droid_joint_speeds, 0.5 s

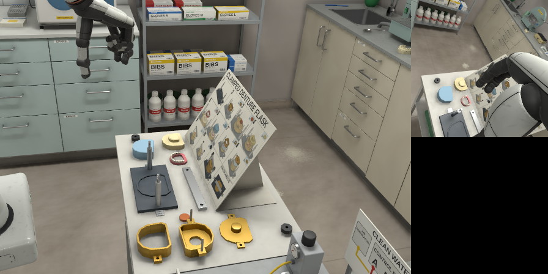R joints -9 -29 115 -2 72 -49, 423 138 400, 0 1 -100, 83 56 0, 108, tips 22 2 177, 34 131 178, 9 131 178, -14 57 94, -30 56 84. Torso joints 522. Base. Camera 225 -909 824, 37 77 -52, 91 -40 6

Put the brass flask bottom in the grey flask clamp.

[0.77, 0.38, -0.02, 0.49, 0.17, -1.29, 0.21, 0.000, 0.000, 0.000, 0.000, 0.000, 0.000, 0.000, 0.000, 0.000, 0.000, 0.000, 0.000, 0.000, 0.000, 0.000, 0.000, 0.000, 0.000, 0.000]
